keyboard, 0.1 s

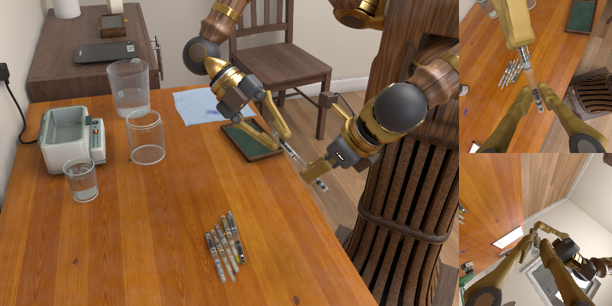R 89 435 660, 67 56 -48, 67 -74 8, 12. L 151 479 616, -46 82 34, 59 0 81, 11. Camera 666, 0 58 81, 100 0 0

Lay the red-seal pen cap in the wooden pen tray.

R> a1 k5 q4 j4 x12 L> x11
